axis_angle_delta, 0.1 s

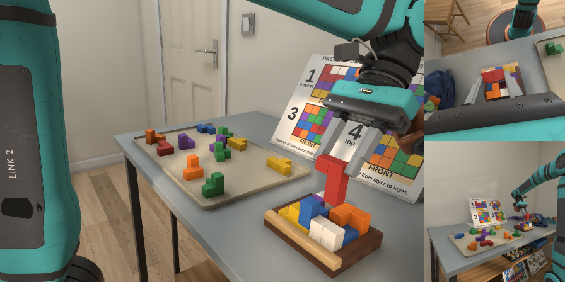R 386 -337 144, -55 15 -82, 26 97 0, 43. Camera -19 -463 321, 68 64 -35, 68 -73 0

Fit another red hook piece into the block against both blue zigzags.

position: 0.0 -0.1 -0.7; gripper: 3.3
